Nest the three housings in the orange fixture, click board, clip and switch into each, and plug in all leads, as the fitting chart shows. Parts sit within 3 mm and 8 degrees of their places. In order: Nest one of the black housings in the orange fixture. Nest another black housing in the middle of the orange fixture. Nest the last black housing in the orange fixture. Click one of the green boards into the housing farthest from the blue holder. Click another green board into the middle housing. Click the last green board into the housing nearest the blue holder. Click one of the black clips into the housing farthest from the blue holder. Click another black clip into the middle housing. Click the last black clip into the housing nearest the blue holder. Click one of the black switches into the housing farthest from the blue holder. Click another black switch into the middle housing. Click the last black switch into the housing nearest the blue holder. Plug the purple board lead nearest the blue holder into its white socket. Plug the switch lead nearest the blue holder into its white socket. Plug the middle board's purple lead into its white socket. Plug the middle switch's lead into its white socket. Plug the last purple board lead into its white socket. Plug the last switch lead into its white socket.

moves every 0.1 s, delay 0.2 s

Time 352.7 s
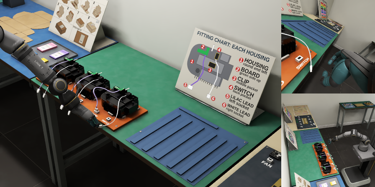C533 R447761592524594524570500429013t514521590i514557592m505537563e358665607

R501501501499504502500t500501500
R503501503498508504500
R504502506497512506500
R505502507496516507500
R505503507496518508500
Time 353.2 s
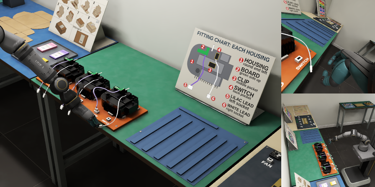C533 R448761592523595522567501425012t514522590i515557592m505537563e358666607

R505503507496518509500
R505503507496518509500
R505503507496518509500
R506503507495519509500
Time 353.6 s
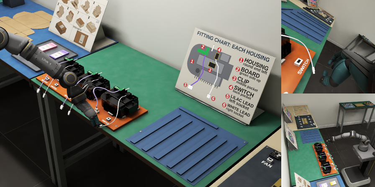C533 R449762594518598513549503413012t514522590i515557592m505537563e361671609

R506503506495518509500
R505504506496518509500
R504505505497516508500
R504506505498512506500
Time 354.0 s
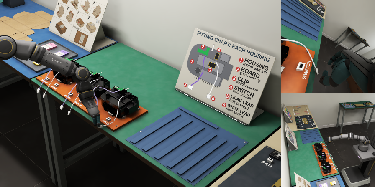C533 R451763596509600504528502404012t514522590i515557592m505537563e367682609

R503508504498508504500
R503511504
R503514503
R503515503
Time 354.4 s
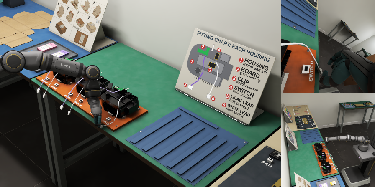C533 R452765598501600500512500401012t514522590i515557592m505537563e373695604

R503512502
hold
Rt501501500i500497499
R500505501t501504501i500495500
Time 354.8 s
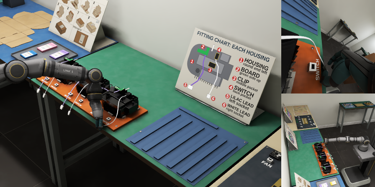C533 R453770599500600500510500401012t513523590i515557592m505537563e375703602

Ri501495500
Rt502504500i501495500
Ri500495500
Rt502503500i500495500
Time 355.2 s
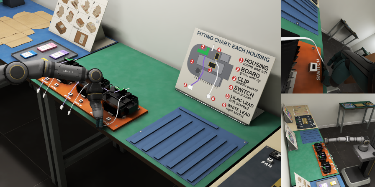C533 R453770599501600501510501401008t512524591i515553592m505537563e375704601

Rt502503500i500495500
Rt502503500i501495500
Rt502504500i501495500
Rt503504500i501496499
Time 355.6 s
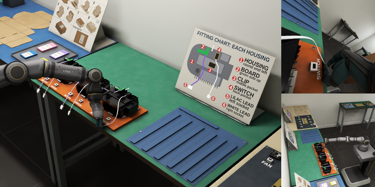C533 R453770599500600501510501401003t512526591i515548592m505536563e375704601

Rt503501499i500498498m500500499
Rt503502498i501496496m500500498
Rt503503497i501495496m500500497
Rt503503498
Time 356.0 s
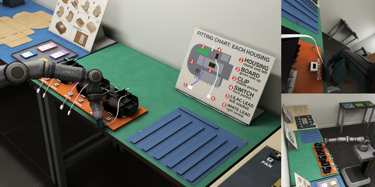C533 R453771599500600500510500401000t512530590i516545592m505537563e375704601

Rt503505499i500495498m500500497
hold
Rm500500497
hold
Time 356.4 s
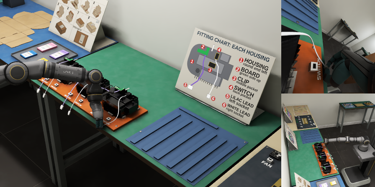C533 R453771599500600500511500401000t512529589i516544591m505537559e375704601

R500501500
R499499499500499500500i501494497m500500498
R498496498500498500500
R497495498500494500500
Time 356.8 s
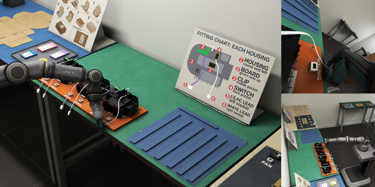C533 R453771599500600500510500401000t512530590i516545592m505537556e375704601

R496496497500489500500t502503499i501496498m500500498
R495498497500484500500t502502499i501498499m500501499
R494500496500480500500m500500501
R494501497500478500500t501502499
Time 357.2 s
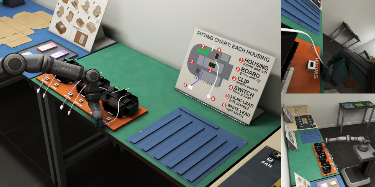C533 R452770598500600500520500402000t514529590i516544592m505537554e373697605

R494502496499478500500t501503499i500497498
R494503496499478500500
R493505495500478500500t500504498i500496497
R493507496500480500500t501505498m500501499
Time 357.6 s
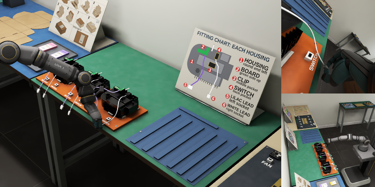C533 R450770597500600500542500409000t514529590i516544592m505537555e368686609

R493507497500482500500i501495498m500501498
R495506498500487500500i501496498
R497504497500491500500t501503499i501497499
Rt500502499i500498499m500500501
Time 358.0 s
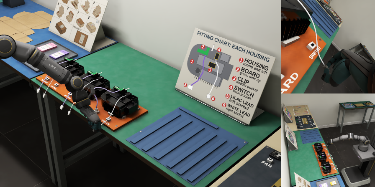C533 R447773596500600500565500424000t514529590i516544592m505538554e365680610

Rm500499502
hold
Rm500500502
hold
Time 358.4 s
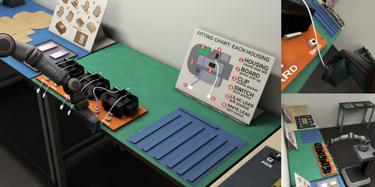C533 R447773595500600500569500428000t513529590i516544592m505537555e364679610

Rm500500501
Rt500501500i500499500
Rt500499500i500501500m500500499
Ri500501500m500500499
Rt500498500i500502500
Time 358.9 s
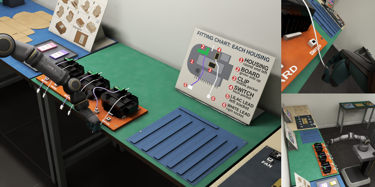C533 R447773595500600500569500428000t513528590i516544592m505537556e364679610

Rt500497500i499503500
Rt500495500i499506499m500500501
Rt500492501i499511499m500499503
Rt501495500m500500504
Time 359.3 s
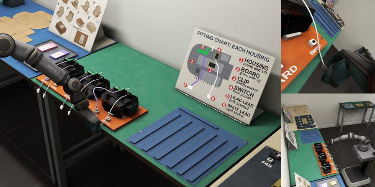C533 R447773595500600500569500428004t513526590i515547592m505537555e364679610

Rt501499500m500500505
hold
hold
Rm500500501
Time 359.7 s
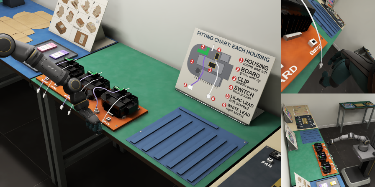C533 R447773595500600500569500428013t514521591i514557591m505536560e364679610

Rm500500501
R498496498
R494489495
R492482493504500497500
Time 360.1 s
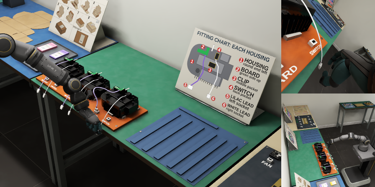C533 R447773595500600500569500428013t514521591i514558591m505536562e364679610

R493479495509500492500
R496480497513500487500
R498480499515500485500
R498482500514500486500
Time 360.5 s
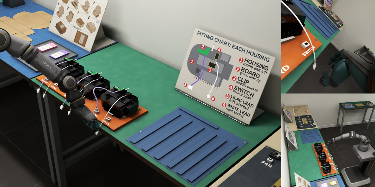C533 R445767594506600507569500428013t514521591i514558591m505536562e361673610

R498485500511500489500
R499491500507500493500
hold
hold
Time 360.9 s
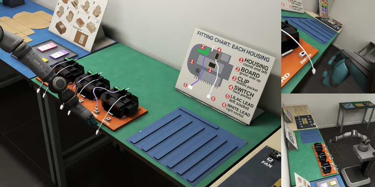C533 R445761594522595522570500428013t514521591i514558591m505536562e356666609

hold
R500500500500500500500
hold
hold
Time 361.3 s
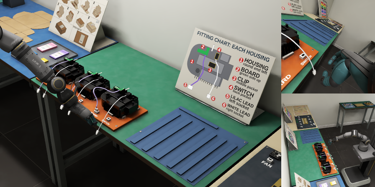C533 R445761594524594524570500428013t514521591i514558591m505536562e356665609

hold
hold
hold
hold
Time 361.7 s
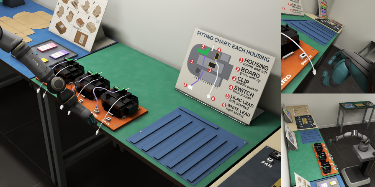C533 R445761594524594524570500428013t514521591i514558591m505536562e356665609

hold
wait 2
R501502500498500502500
R502505501496501505500t500503499i500497499
R504509503492503509500t500501500i500499500
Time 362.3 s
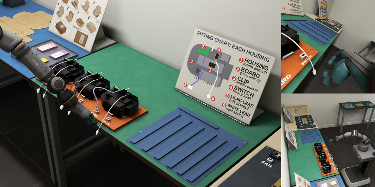C533 R445761594524594524570500428013t514521591i514558591m505536562e356665609

R505512504489504513500t500504499i500497499m500500499e514513497
R505514505487505515500t500499500i500500501m500500501
R505515504487505516500t500499500m500500501
R505515505487505516500
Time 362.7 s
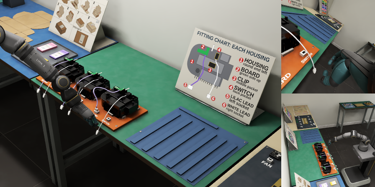C533 R445764595515598515568501426010t514523590i514556591m505536562e358668609

R505515504487504516500
R504512504489503513500
R502509503492502510500
R501504501
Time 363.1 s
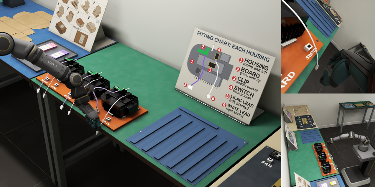C533 R447769596496600499563501422011t514522590i514556592m505536563e365678609

hold
hold
R500500500
hold
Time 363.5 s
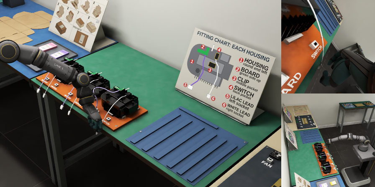C533 R447771596487599492561501421011t514522590i514556592m505536563e368684608

R501501500
R502507501
R505512503499499500500
R506514504
R506511505
hold
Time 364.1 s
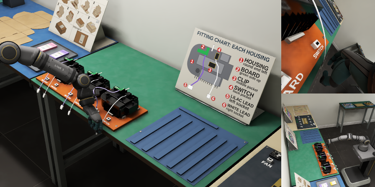C533 R448774597487599491561501421011t514522590i514556592m505536563e369686608

hold
R501500500
Rt500502500i500497499
Rt501505500i501495499
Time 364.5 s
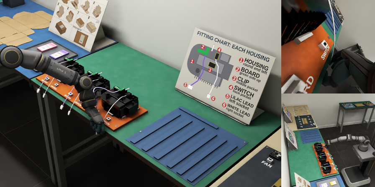C533 R449776598487599491562501421011t514522590i514556592m505536563e370690608

Ri501495500
Ri500495500
Ri500495500
Rt500501500i501495500
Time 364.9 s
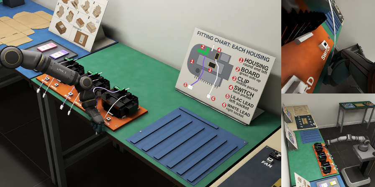C533 R449777598487599491562501421006t515526590i515552591m505536563e370690608

Rt500502500i501495500
Rt500500499i500499499m500500499
Rt500504498i500496497m500500498
Rt501507496i501493495m500500497
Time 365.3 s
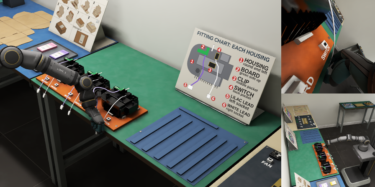C533 R449777598487599491562501421002t515527591i516547592m505536563e370690608

Rt501508496m500500497
Rt501509496i502491496m500500497
Rm500500497
hold
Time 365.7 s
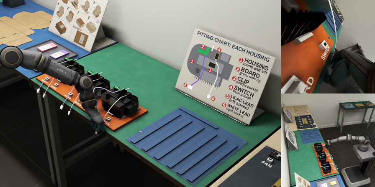C533 R449777598487599491562501421001t515528590i516547591m505536560e370690608

Rt501509496m500500497
hold
hold
R500500500i499492495m500500498
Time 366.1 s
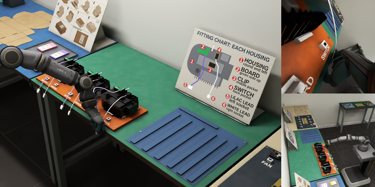C533 R449777598487599491562501421001t515528590i518546592m505537557e370690608

hold
hold
Rt502509496m500501499
hold
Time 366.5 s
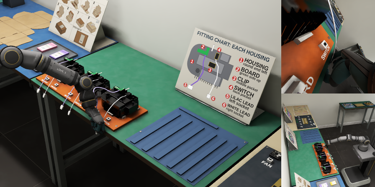C533 R449777598487599491562501421001t515528590i518546592m505537554e370690608

hold
hold
R500496499501499498500
R499490499502498496500
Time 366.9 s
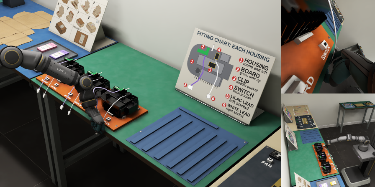C533 R449777598487599491562501421001t515528590i518546592m505537553e370690608

R499481499505496492500
R499475500507494489500
R502471501509493487500
R506470504510494485500
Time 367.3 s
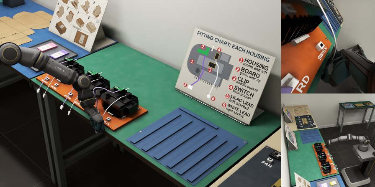C533 R449775598490599492563500422001t515528590i518546592m505538553e368685609

R513473508512497485500
R518478512513499485500
R522487516512500487500
R523495518511500489500
